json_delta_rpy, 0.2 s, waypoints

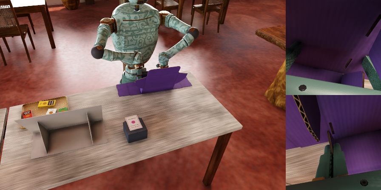R 458 -122 60, 48 -6 -87, 15 99 1, 3. L 468 85 17, 30 -2 -95, 8 100 0, 109. Base. Camera 1662 -607 1020, -71 30 -63, 38 92 1

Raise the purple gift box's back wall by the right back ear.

{"right": {"position": {"x": -8.5, "y": 1.4, "z": -13.5}, "rotation": {"roll": 0.2, "pitch": 2.2, "yaw": 0.0}, "grip": 0.04}, "left": {"position": {"x": 2.1, "y": 0.8, "z": -4.5}, "rotation": {"roll": 0.4, "pitch": -0.4, "yaw": 0.8}, "grip": 1.00}, "base": {"forward": 0.0, "left": 0.1, "turn_left": 0.0}}
